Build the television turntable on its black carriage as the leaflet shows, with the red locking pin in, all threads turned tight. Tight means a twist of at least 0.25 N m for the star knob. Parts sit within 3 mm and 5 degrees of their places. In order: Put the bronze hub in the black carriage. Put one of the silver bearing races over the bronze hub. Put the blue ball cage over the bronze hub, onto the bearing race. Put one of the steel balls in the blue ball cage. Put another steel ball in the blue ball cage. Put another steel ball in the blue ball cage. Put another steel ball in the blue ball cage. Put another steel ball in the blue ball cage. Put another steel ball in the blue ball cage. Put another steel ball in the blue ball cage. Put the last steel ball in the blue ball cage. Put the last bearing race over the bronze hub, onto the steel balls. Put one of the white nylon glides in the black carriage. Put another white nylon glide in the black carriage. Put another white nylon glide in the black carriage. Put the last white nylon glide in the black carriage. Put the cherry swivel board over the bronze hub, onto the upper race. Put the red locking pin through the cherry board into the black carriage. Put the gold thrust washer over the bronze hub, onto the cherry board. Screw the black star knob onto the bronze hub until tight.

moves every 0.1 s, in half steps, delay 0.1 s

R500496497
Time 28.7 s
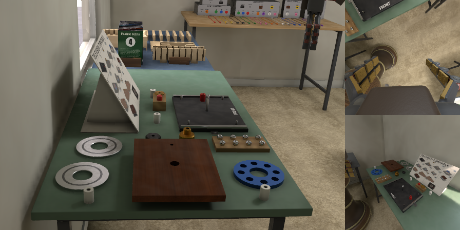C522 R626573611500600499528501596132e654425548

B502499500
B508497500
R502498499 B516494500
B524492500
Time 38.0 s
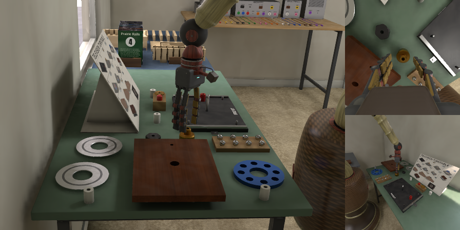C522 R517623541500600500562500578066e585476529

R504542502
R504534502
R503522500
R503510500
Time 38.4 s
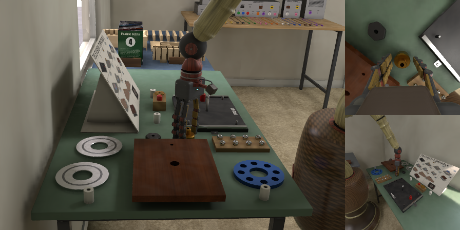C522 R517632541500600500562500578066e580480530

hold
R503496500500498500500
R501496502500498500474
R501498502500500500500
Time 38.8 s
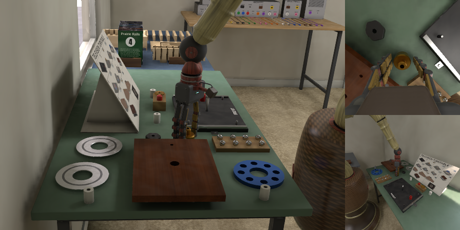C522 R517634541500600500562500578066e579481530

hold
hold
hold
hold
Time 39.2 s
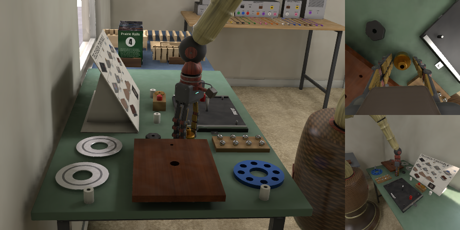C522 R517634541500600500562500578060e579481530

hold
hold
hold
hold
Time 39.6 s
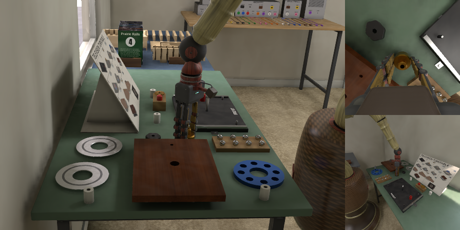C522 R517634541500600500562500578049e579481530

hold
hold
R505474506
R507454515
R511444541
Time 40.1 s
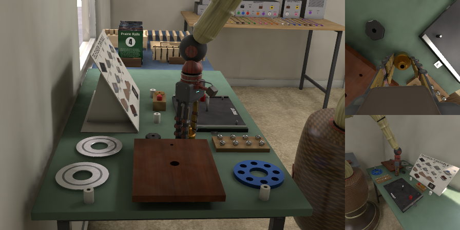C522 R517632542500600500562500578049e580481530

R522448565
R528456587
R531460597
R534462603
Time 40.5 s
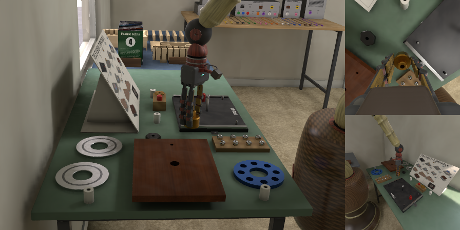C522 R522623556500600499562501578049e587475535

R535462605503500500500
R536462603
R535462602
R534462603
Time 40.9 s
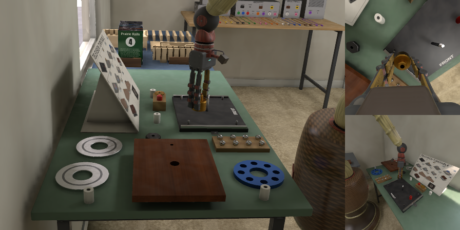C522 R529616577499600499562501578049e594473543

R534462603
R533464599
R529470586
R521486561
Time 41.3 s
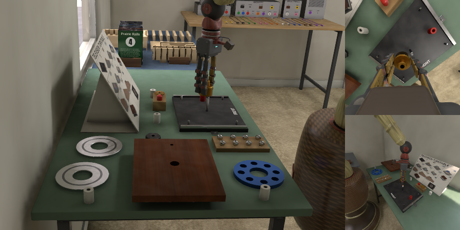C522 R536610598500600499562501578049e599472550

R512502535
R505506515
hold
hold
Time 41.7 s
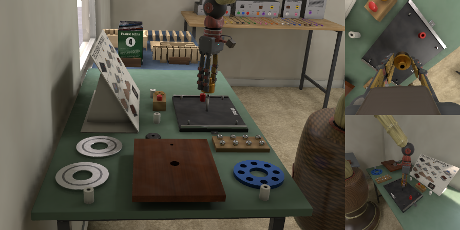C522 R538611605500600500562500578049e599473555

hold
hold
hold
R499492496502500499500
hold
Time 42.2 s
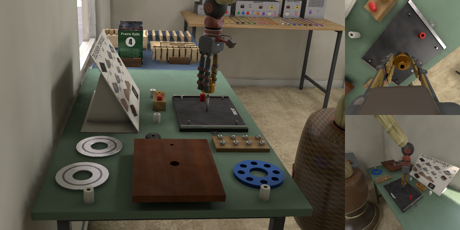C522 R538611605500600500562500578049e599473555

hold
R503492497
hold
R503494497
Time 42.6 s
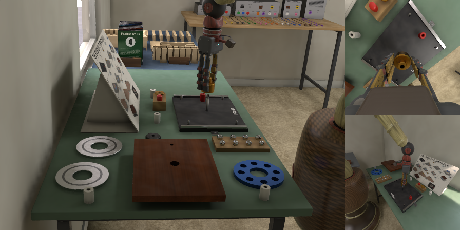C522 R537611604500600501562499578049e599473554

R505504493
R508514491
R506518492
R502520496
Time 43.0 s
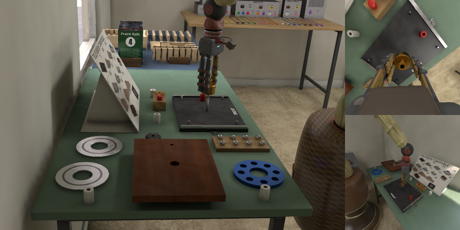C522 R538613603500600501562499578049e599473554

R503532497
R502548499
R502554499
R503550497
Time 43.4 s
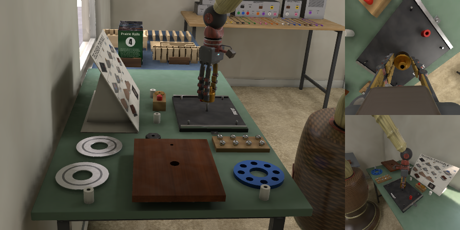C522 R538621603500600501562499578049e596477557

R503534497
R503518497
hold
R502496496
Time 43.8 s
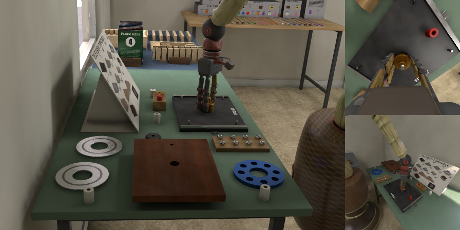C522 R538630603500600501562499578049e592481560

hold
hold
R502498499500500500511
hold
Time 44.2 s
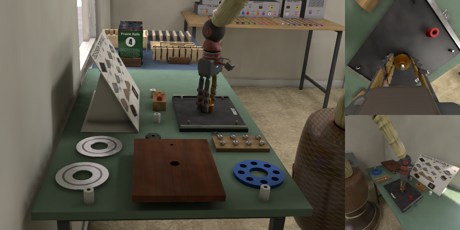C522 R538630603500600501562499578049e591481560

hold
hold
hold
hold
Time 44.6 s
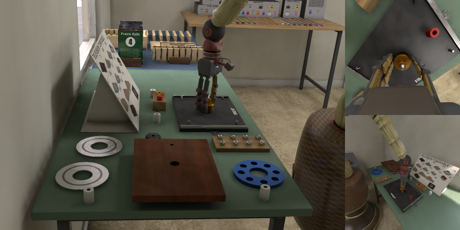C522 R538630603500600501562499578060e591482560

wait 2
R502472499
R500444497500500500493
R492418494
R481412487
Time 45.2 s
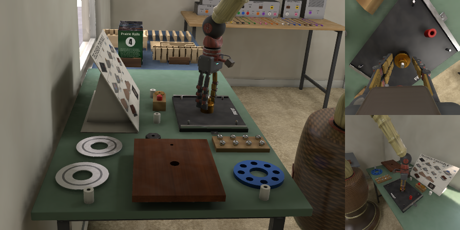C522 R538625603500600501562499578060e594479559

R464428473
R448454455502500499500
R435480437
R426494427500498500500
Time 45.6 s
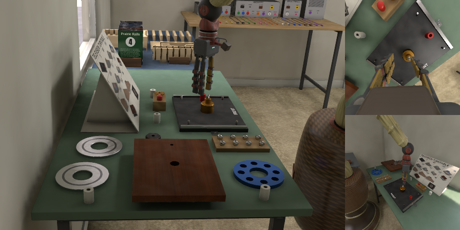C522 R532611598501600501562499578053e596474552

R424504421
R424508421
R425510422
R426512424
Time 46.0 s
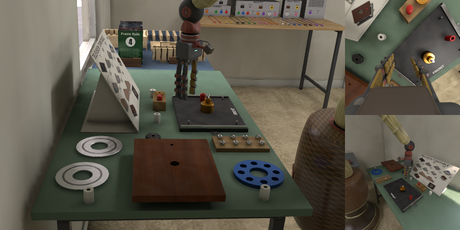C522 R515612582501600502561498579053e587476546

R426512424500500500500
R425512422
R425514422
R425514425
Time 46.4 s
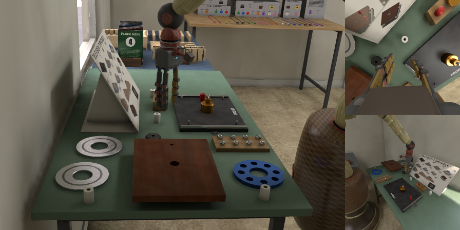C522 R499615566502600503562497579053e577482540

R425512425
R425512425
R425512425
R423512429
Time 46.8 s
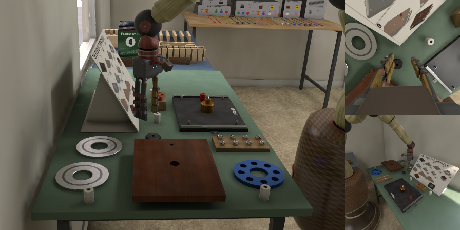C522 R483618550502600503561496579053e566489533

R423514429498498501500
R421514430
R420514432
R420514435
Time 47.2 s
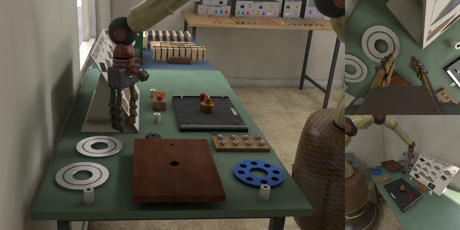C522 R466622535503600503561496579053e555500526

R421516436
R424514439
R438510450
R457506466501500502500
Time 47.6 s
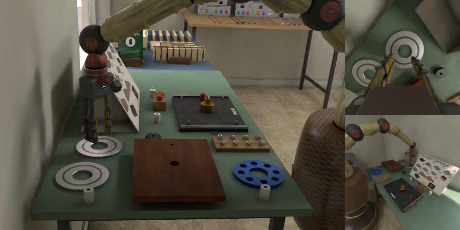C522 R449626521503600503561496579053e544516519

R480500483
hold
hold
hold
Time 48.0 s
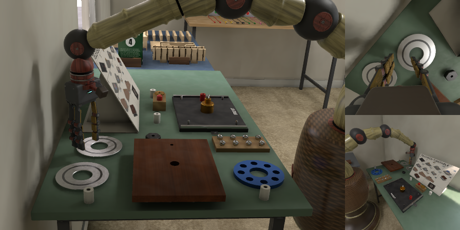C522 R442627516503600503561496579053e541523516

hold
R501498502
R501508504
R499528511
